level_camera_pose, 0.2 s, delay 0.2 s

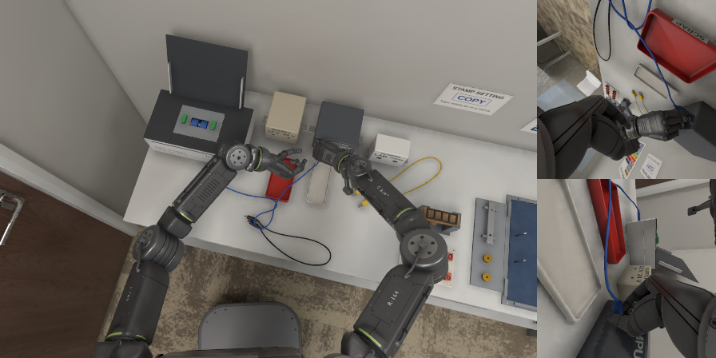R 177 1111 461, 10 74 67, -97 -8 23, 4, tips 18 27 104, 14 50 106, 6 37 52, -8 36 47, -18 35 43. L 96 987 383, 79 21 58, -44 -47 77, 10, tips 13 -23 104, 13 -55 106, 5 -36 62, -8 -34 55, -18 -33 50. Base. Camera 1159, 1 95 31, 100 -1 0
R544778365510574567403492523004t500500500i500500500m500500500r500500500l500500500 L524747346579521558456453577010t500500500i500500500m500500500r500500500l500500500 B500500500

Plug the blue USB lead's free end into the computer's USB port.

R546779367511574567403492524000t498524490i505473487 Li499501500r500500499l500500499
